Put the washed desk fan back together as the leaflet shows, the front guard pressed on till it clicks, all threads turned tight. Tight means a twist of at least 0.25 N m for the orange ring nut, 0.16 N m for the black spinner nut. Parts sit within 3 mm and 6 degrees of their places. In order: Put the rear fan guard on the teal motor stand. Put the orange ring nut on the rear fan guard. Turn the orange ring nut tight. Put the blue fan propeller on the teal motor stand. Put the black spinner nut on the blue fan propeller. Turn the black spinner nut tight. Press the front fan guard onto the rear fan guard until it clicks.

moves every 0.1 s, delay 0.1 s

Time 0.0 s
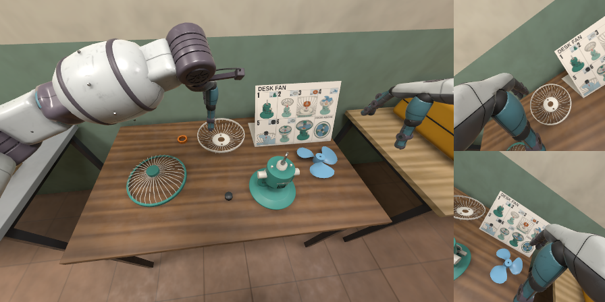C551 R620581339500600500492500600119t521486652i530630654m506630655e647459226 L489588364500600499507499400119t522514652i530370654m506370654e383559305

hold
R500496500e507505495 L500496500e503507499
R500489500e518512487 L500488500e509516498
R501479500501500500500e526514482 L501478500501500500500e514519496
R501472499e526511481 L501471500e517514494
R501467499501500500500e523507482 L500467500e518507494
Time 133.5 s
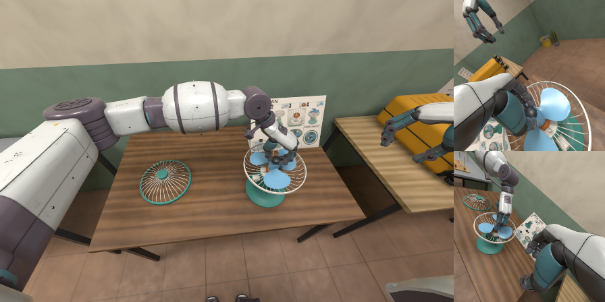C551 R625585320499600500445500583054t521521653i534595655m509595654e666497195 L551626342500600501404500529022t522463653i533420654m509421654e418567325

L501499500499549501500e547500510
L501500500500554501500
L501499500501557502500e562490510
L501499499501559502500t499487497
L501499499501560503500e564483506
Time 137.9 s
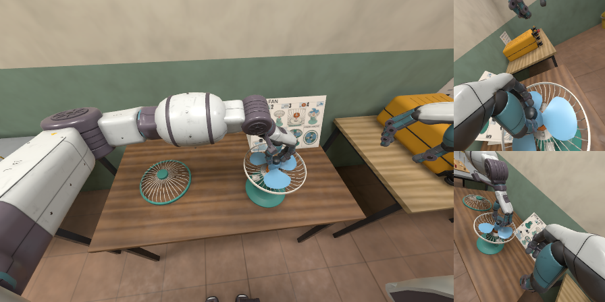C551 R625585320499600500445499583054t521521653i534595655m509595654e666497195 L551626342500600498410499455035t522470653i533415654m509415654e413573322

L501499500502455500500
L502500498501456500500
L501500499501461501500e534515504
L501500499501471501500e529502507
L500500500502482502500
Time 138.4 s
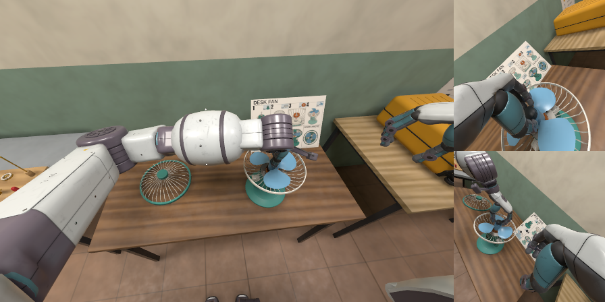C551 R625585320499600500445500583054t521521653i534595655m509595654e666497195 L551625342502600498463499407035t522470653i533415654m509415654e423586320

L500500500502491502500
hold
L500500500500500501500
hold
L500500500
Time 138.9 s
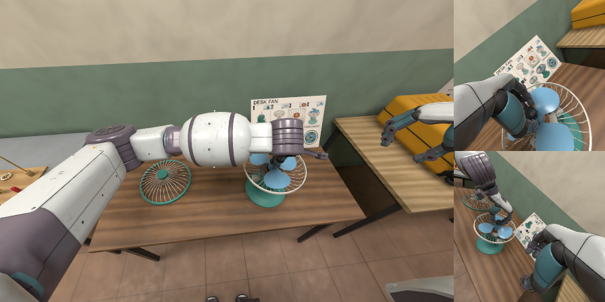C551 R625584320499600500445500583054t521521653i534595655m509595654e666497195 L551625342500600500474500404035t522470653i533415654m509415654e429586322

hold
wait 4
L500501500
hold
hold
hold
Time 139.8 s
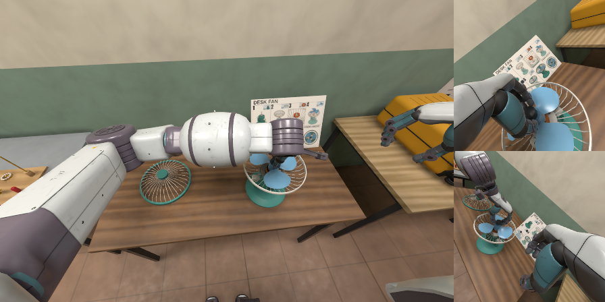C551 R625584320499600500445499583054t521521653i534595655m509595654e666497195 L551626342500600500473500404035t522470653i533415654m509415654e429586322

Lt499498500i500501500m500501500
L500500499t499494500i500504500m500504500
L500501499501501500500i500507500m500508500
L500501499501502500500t500495500i500509500m500505500
L500500500500510500500t500499500i501500500m500499500
L500500500500520500500t501494498i500501499m500501499e480489500
L499500500500536500500t501489497i499503498m500504498
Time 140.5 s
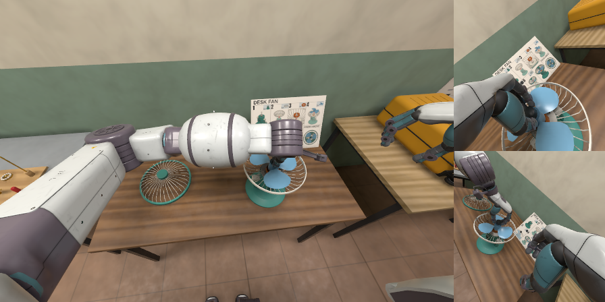C551 R625585320499600500445499583054t521521653i534595655m509595654e666497195 L551626341500600500468500405025t521465654i534420655m509419655e427585322

L499499501500547500500t501486496i499506498m500507497
L499499502499550499500t501488497e466474499
L500499502499547499500t500488497m500507498
L500499501499544499500i499506499e486465505
L500498501499541499500
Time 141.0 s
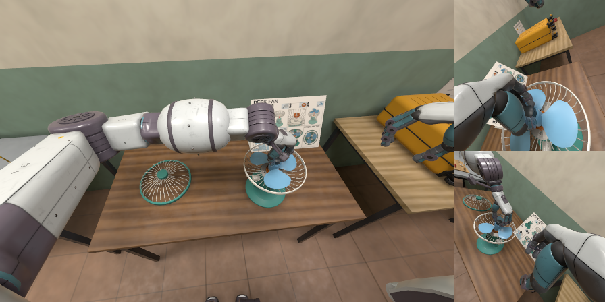C551 R625584320499600500445499583054t521521653i534595655m509595654e666497195 L551626341499600501413499450023t522462653i534419654m509419654e414574322

L500498502499538498500
L501499502499537498500
L501498502499538499500
L501499501499540500500e524498509
L502499501499541501500
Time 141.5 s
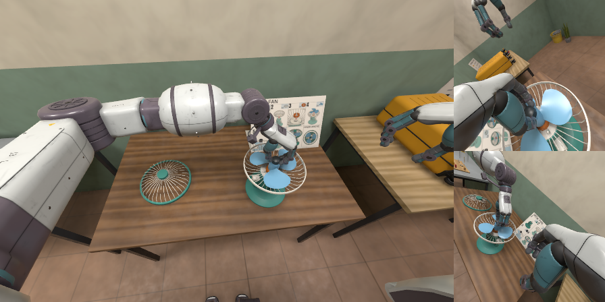C551 R625585321499600500445500583054t521521653i534595655m509595654e666497196 L551627342500600500402500522023t522463653i534420654m509419654e418567326

L502499501500545501500e539500510
L502499501500549501500
L502499500500554501500e557497510
L502499500499558501500
L503499499500560502500e566487508
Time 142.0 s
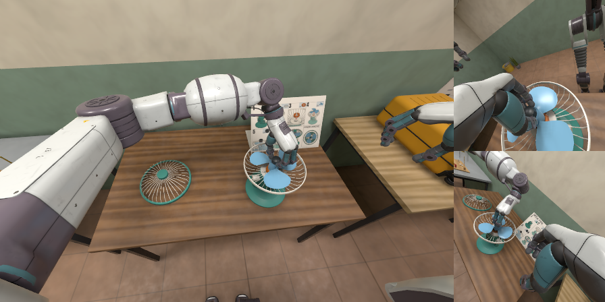C551 R625585321500600500445500583054t521521653i534595655m509595654e666497196 L551626342501600500451500587023t522463653i534420654m509420654e441567330

L503499499500560502500
L502498498501560502500e559480503
L502499498501560502500
L502498498502555502500e541478500
L501498498501549502500
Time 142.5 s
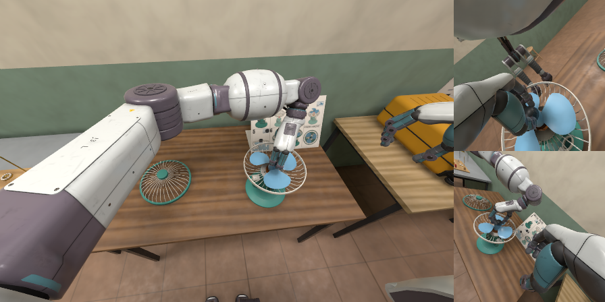C551 R625585320499600500445500583054t521521653i534595655m509595654e666497195 L551626342501600499549500587023t523463653i534420654m509420654e466560331

L501498498501537502500t498487496
L501498498501525502500e513486500
L500498498501514501500
hold
hold
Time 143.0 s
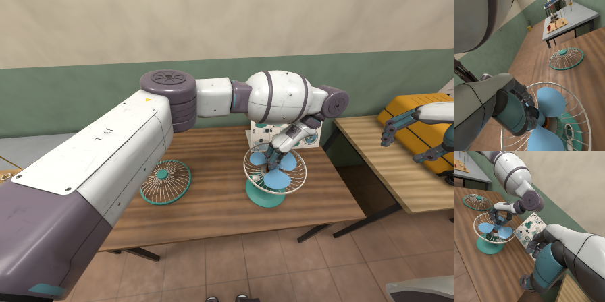C551 R625585320499600500445500583054t521521653i534595655m509595654e666497195 L551626342500600500583500556023t522463653i534420654m509420654e471554331

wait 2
L500499499t499492498i499503499m500503499
L500498500500498500500t500499500i500501500m500501500
L499498499500490499500t500501500i500499500m500499500
L499499499500479499500
L499500500500464500500i500499500m500499500e485511500
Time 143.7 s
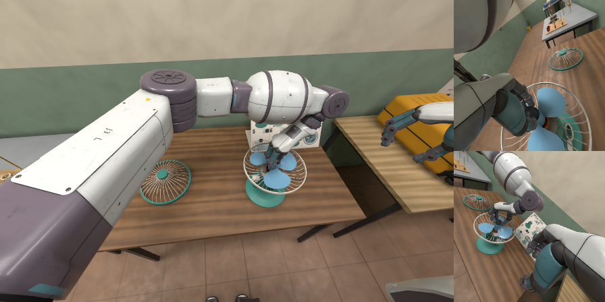C551 R625585320499600500445499583054t521521653i534595655m509595654e666497195 L551626342500600500579500562026t522466653i534420654m509419654e469556331

L500500501500452500500t500499500i500498500m500498500
L499500502500444499500t501502500i500496500m500496500e464516501
L498501501499441498500
L498499501499440498500t501502499i500498500e445515499
L498499500499440498500t500501500
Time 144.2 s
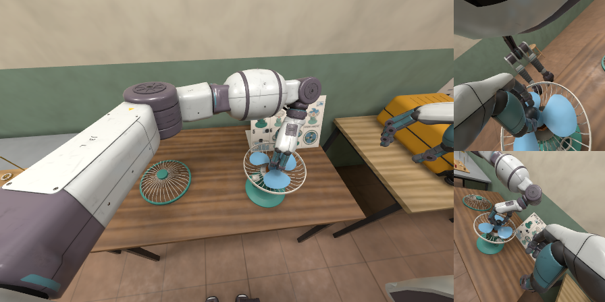C551 R625585321499600500445499583054t521521653i534595655m509595654e666497195 L551626342499600501504499600033t522468653i534415654m509416654e452564331

L499499501499440498500t499501500e436510494
L499500500499441498500
L499499501499445498500t499500500e441501491
L499498500500449497500e448488492
L499499500500454497500e457479494
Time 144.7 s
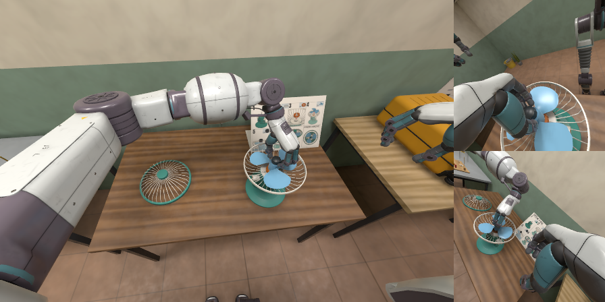C551 R625585320499600500445499583054t521521653i534595655m509595654e666497195 L551626342498600500424498565034t522469653i534415654m509415654e429565328

L499499499500459497500
L500500499500463498500
L500499499501465498500e481497494
L500499499501465499500e485522491
L500501498500464499500e490548486
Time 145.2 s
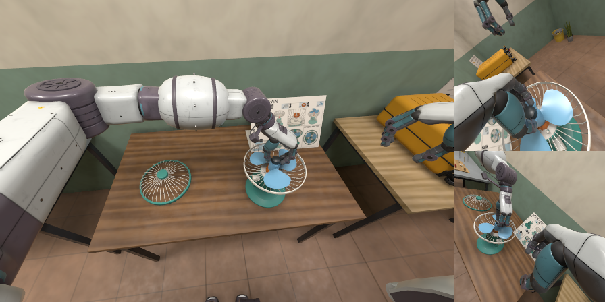C551 R625585320499600500445499583054t521521653i534595655m509595654e666497195 L550626342499600500400499499034t521469653i534415654m509415654e414557326

L500501499500462499500e498561484
L500499500501459499500e507551487
L501500500502455500500
L501500500502454501500
L502500499502454501500
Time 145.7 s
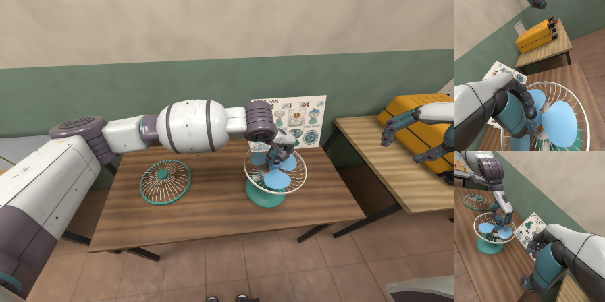C551 R625584320499600500445500583054t521521653i534595655m509595654e666497195 L550626341500600498423499437034t521469653i534415654m509415654e415580320

L501501499501460501500e533513504
L502500499502470501500e528500507
L500499501502482501500
L500499500501492501500
L500500500
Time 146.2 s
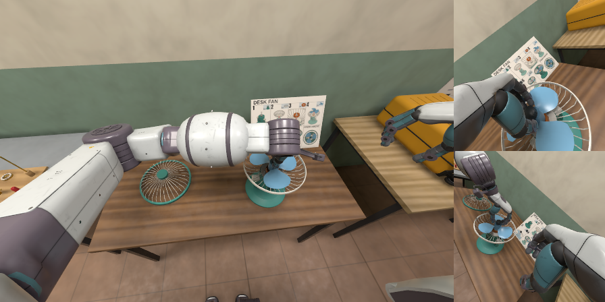C551 R625585321499600500445500583054t521521653i534595655m509595654e666497196 L550626341501600500473500404034t521469653i534415654m509415654e428586322

hold
hold
hold
Lt500497500i500503500m500503500
L500500501t500493500i500506500m500506500
Lt500490500i500506500m500505500
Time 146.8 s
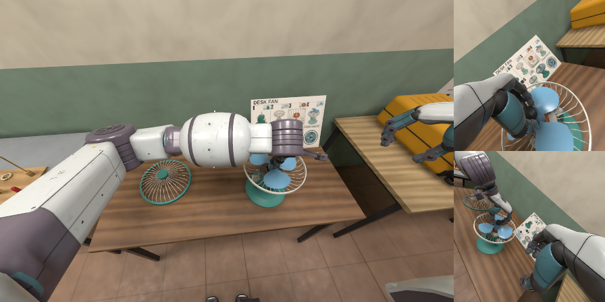C551 R625585320499600500445499583054t521521653i534595655m509595654e666497195 L551626341500600500473500404032t522469653i534416654m509416654e428585322

L500500501501502501500t500496500i500502500m500505500
L500501500501510501500t500498499m500501499
L500501501500521500500t500493498i499504499m500503499
L499501501499536500500t501487496i499506498m499505498e467483499
L499499501500547500500t501486496i499507498m499506498
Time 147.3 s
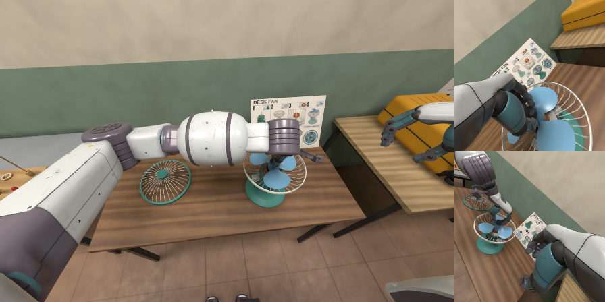C551 R625585320499600500445499583054t521521653i534595655m509595654e666497196 L551626342499600500460500408024t522465653i534420655m509420654e425584322

L499499501500549499500t501486496i499507498m500506498e467473500
L500499502499547499500
L500499502499544499500t500487497e486466505
L500499502499541499500
L500498502499538499500
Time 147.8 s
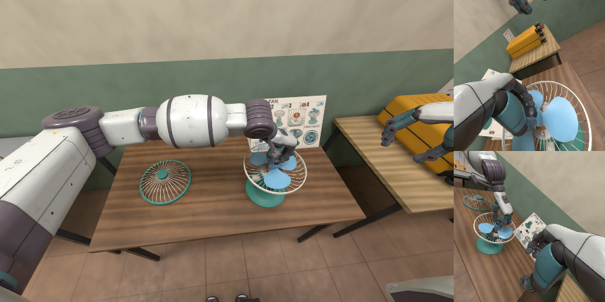C551 R625584320499600500445499583054t521521653i534595655m509595654e666497195 L551626342498600501407499464022t522463653i534420654m509421654e413570323

L500499502498537499500
L500499502499538499500
L500499501499539500500e522499507
L501499501499541500500
L501499501499545501500e539500510
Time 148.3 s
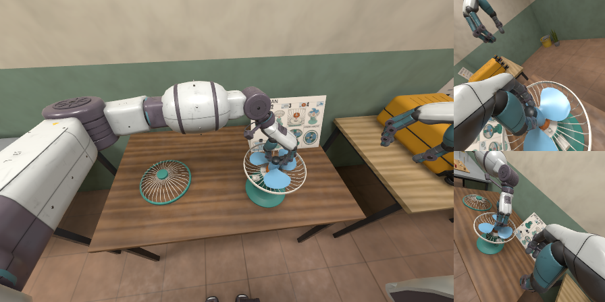C551 R625584320499600500445500583054t521521653i534595655m509595654e666497195 L551626342500600501406500535022t522463653i534420654m509420654e421566326

L501499501500549501500
L501499501500554501500e557496511
L501499500500558502500t499488496m499507497
L501499500500560502500e566487508
L501499499501560502500
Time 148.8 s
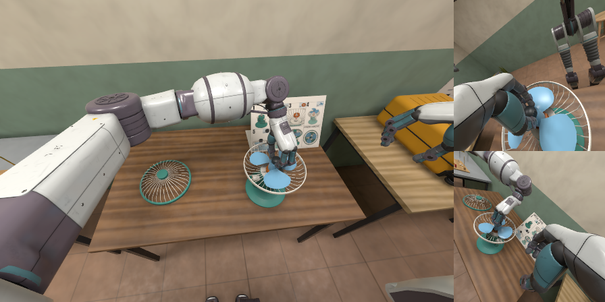C551 R625585320500600500445500583054t521521653i534595655m509595654e666497195 L551626342502600500469500595022t522463653i534420654m509421654e446566330

L501499500501560502500e559480503
L501499499501560502500
L501498500501555503500e543479500
L501498499502548502500
L500498500502537502500
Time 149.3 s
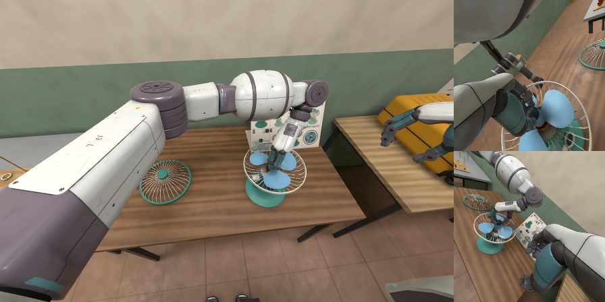C551 R625585320499600500445500583054t521521653i534595655m509595654e666497195 L551626342502600499556500583022t521464653i534421654m508421654e466559331

L500498500501526501500e512487499
L500498500501514501500
hold
hold
hold
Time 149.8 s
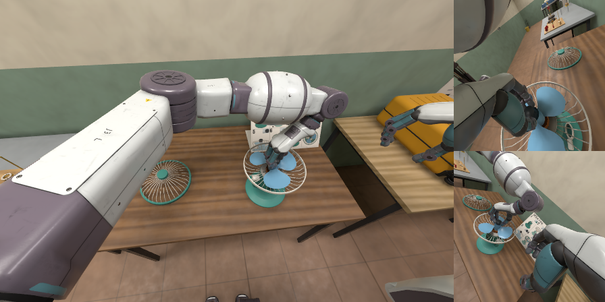C551 R625585321499600500445500583054t521521653i534595655m509595654e666497196 L551627342500600499584500555022t521464653i534421654m508421654e471555331

hold
Lt500489498i499506499m500505499
L500497500501498501500t500495499i500502499m500502499
L500497500500490501500t500500499i500499500m500500499
L500498500500479500500t500500499m500499500
L499499501500464499500t500501500i500499500e483512501
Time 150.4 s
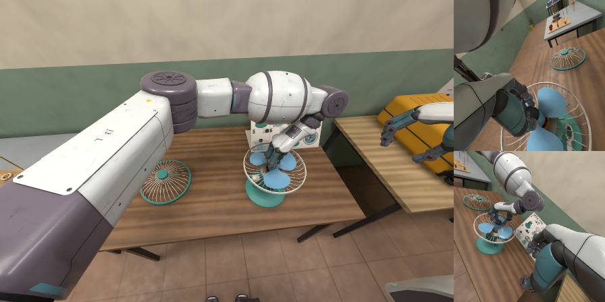C551 R625585321499600500445499583054t521521653i534595655m509595654e666497196 L551626342499600500579501562025t521465653i534419654m508420654e471555331

L499500501500452499500m500499500
L499501501499445499500t500502500i500498499m500498499e464517501
L499501501499442499500t500502500i500497500m500497499
L498500501499440499500m500498500e445515499
L498500500499440498500
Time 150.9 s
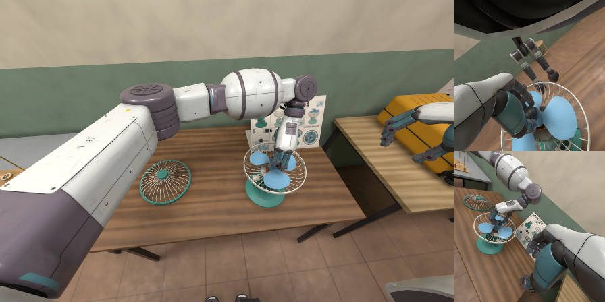C551 R625585321499600500445499583054t521521653i534595655m509595654e666497195 L551626342499600501504499600031t521468653i534416654m508416654e458562331

L498499500500440498500t501501500m500499500e435511494
L499500500500441498500m500499500
L499500500500445497500e440501490
L499500500500449497500e447489492
L499499500500454497500e457479494
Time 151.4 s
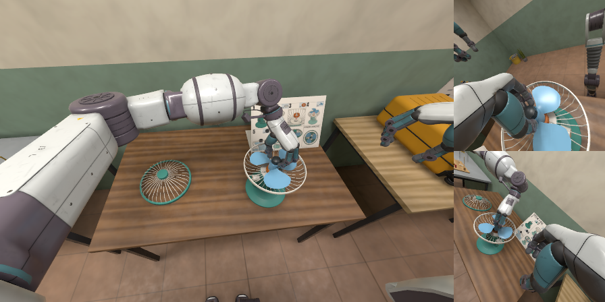C551 R625585321499600500445499583054t521521653i534595655m509595654e666497195 L551626343498600500414498550033t521468653i534415655m508415654e425564328

L500499499500460497500
L500499498500464497500
L500500498500465498500e480497495
L499501498500465499500t500501501e485521491
L500501498501464499500m501499501e491547487
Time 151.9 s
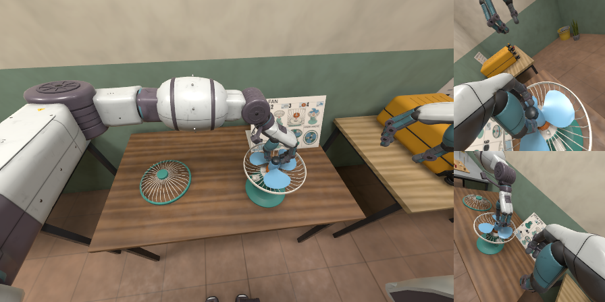C551 R625585320499600500445499583054t521521653i534595655m509595654e666497195 L551626342499600499400499493033t521468653i534415655m508415654e414558326

L500501499501463499500e498560483
L500501499501460500500e507552487
L500500500501457500500
L501499499502455500500
L502500499502455501500
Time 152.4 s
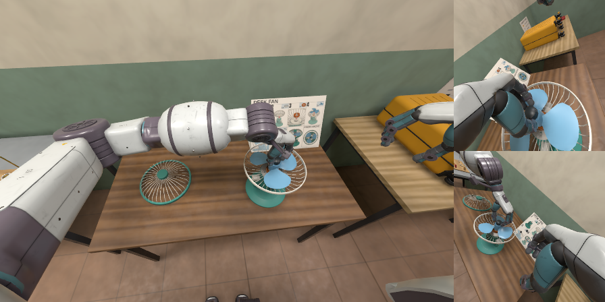C551 R625584320499600500445499583054t521521653i534595655m509595654e666497195 L550626342501600498427499431034t521469654i534415655m509414655e415580320

L502500499501460501500e535513504
L502500499501470501500e529500507
L500500500502481502500
hold
hold
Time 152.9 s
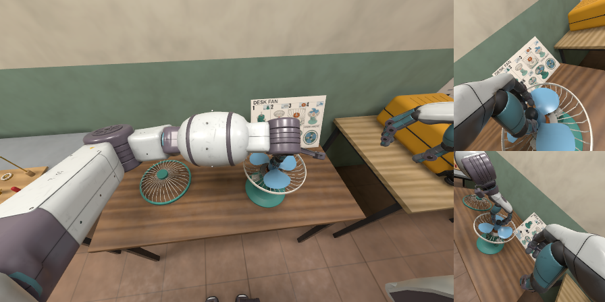C551 R625585321499600500445500583054t521521653i534595655m509595654e666497195 L551626342501600500473500404034t521469654i534415655m509414655e427586321

hold
L500500499500500500500
hold
hold
hold
Lt500496500i500503500m500504500
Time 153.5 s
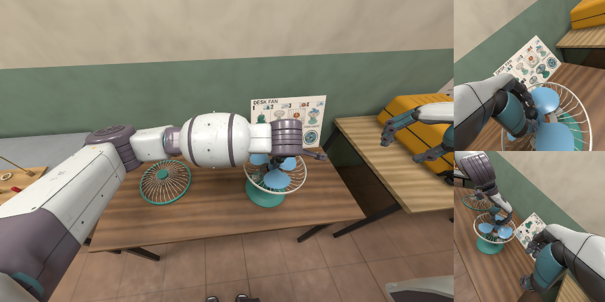C551 R625585320499600500445499583054t521521653i534595655m509595654e666497195 L551626342500600500473500404034t521469654i534415655m509414655e428586322

L501500500t500493500i500506500m500507500
L501501500
L501501500500502501500t500499500i499505500m500506500
L501501500500510501500t501496499i499501500m500502499
L500501500500521500500t501490497i499503499m499504498e481488501
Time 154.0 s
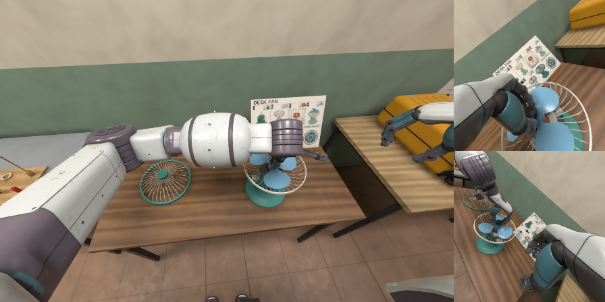C551 R625585321499600500445499583054t521521653i534595655m509595654e666497196 L551626342500600500471500404025t521466654i534420655m509421655e428586322

L499501500500535500500t501484496i499505498m499505497
L499499500500547500500t501484496i499506498m500507497
L499499501500550499500e467475498
L499499502499547499500t500486496
L500499502499544499500e486466505
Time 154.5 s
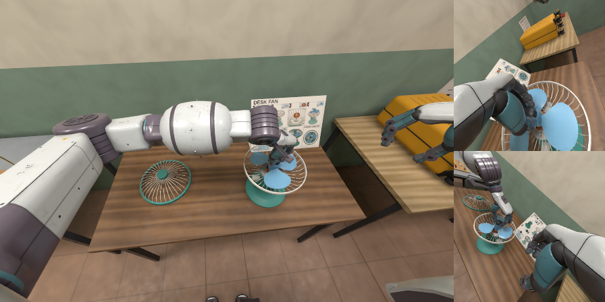C551 R625584320499600500445499583054t521521653i534595655m509595654e666497195 L551627341498600501417499444023t522463653i533420654m509420654e416577322

L500499502499541499500i499507498
L500498502499538498500
L501499502499537499500
L501499502499538500500
L501499502499539500500e523497508
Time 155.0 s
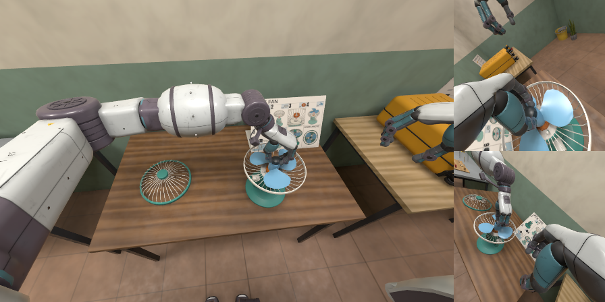C551 R625585321499600500445500583054t521521653i534595655m509595654e666497196 L551627342500600501400500509023t523464653i534421654m509421654e414567324

L501499502499541500500t498486496
L501499502499545501500e538501510
L501499501499549501500
L502499501500554501500e557497510
L502499500500557501500
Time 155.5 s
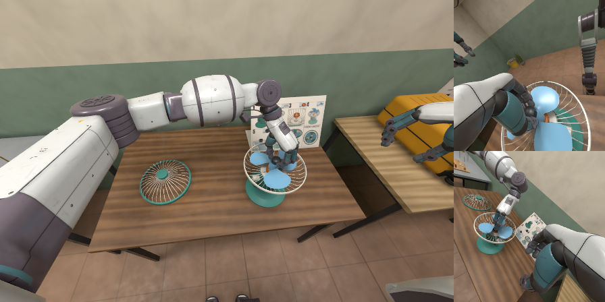C551 R625584320499600500445500583054t521521653i534595655m509595654e666497195 L551626342502600500442501582023t522463653i534420654m509420654e434568329

L502499500500560502500e566486508
L502499500500560502500
L502498499501560502500e560480503
L502498499502560502500
L502498499502555502500e543478500
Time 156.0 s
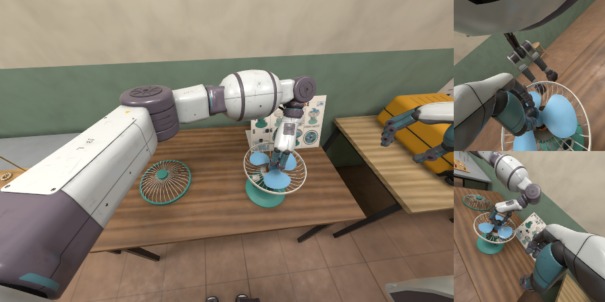C551 R625585321499600500445500583054t521521653i534595655m509595654e666497195 L551627342502600499540500592023t522463653i534420654m509420654e462561331

L502499499501549502500
L501498499501537502500
L501498499501525502500e513487500
L501498499501513501500
L501498499501506501500
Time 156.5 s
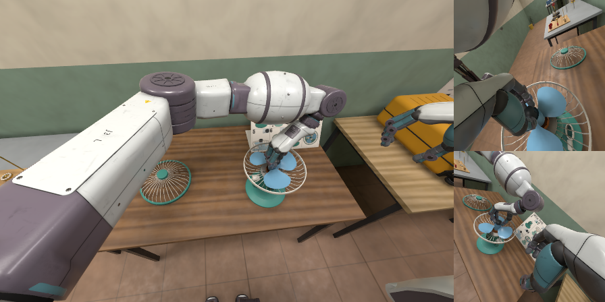C551 R625584320499600500445500583054t521521653i534595655m509595654e666497195 L551626342500600499582500557023t522463653i534421654m509420654e471556331

Lt498487497
Lt498488497i500505499m499507498
Li499506499
Lt498487496i499506498
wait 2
L500499499t499492498i500504499m500505498
L500499499501498499500t500499500i500501500m500501500
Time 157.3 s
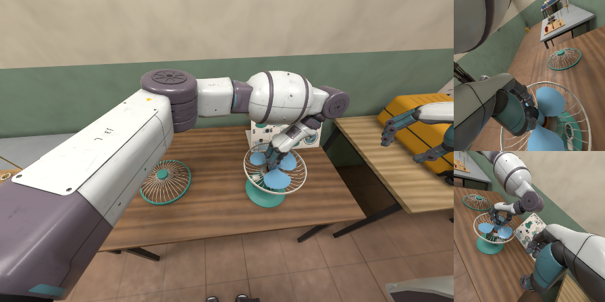C551 R625584320499600500445500583054t521521653i534595655m509595654e666497195 L551626342500600499584500555023t521463653i534421654m509420655e472554331

L500498500501490499500t500501500i500499500m500499500
L499499500500479500500
L499500500500464500500t500501500i500499500m500499500e486512500
L500501501500452500500i500499500
L499500502500444499500t501503500i500496500m500496500e464516501
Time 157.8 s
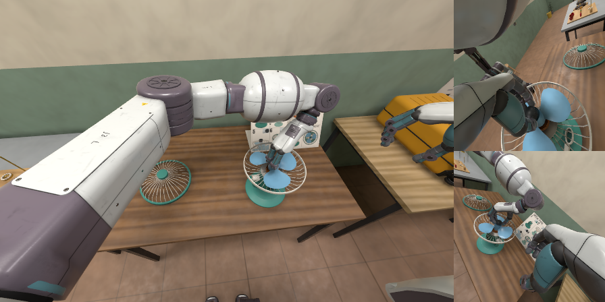C551 R625585321499600500445499583054t521521653i534595655m509595654e666497196 L551626342500600502552499586028t521466653i534418655m509418655e466559331

L498501501499441499500i499496500
L498499501499440498500t500503500i499496500e444516499
L498500500499440498500i500499500
L498499501499440498500e435510494
L499500500499441498500i500501500
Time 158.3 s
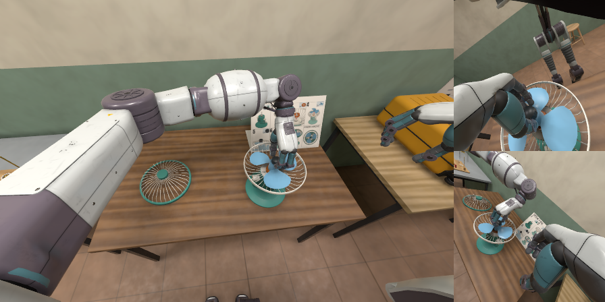C551 R625585320499600500445499583054t521521653i534595655m509595654e666497195 L551626342498600501463498593035t521469653i534414655m509415655e447565331

L499499500500445497500e440501490
L499499499500449497500e447489492
L499499500500454497500
L499499500500459498500e467479495
L500500499500463498500
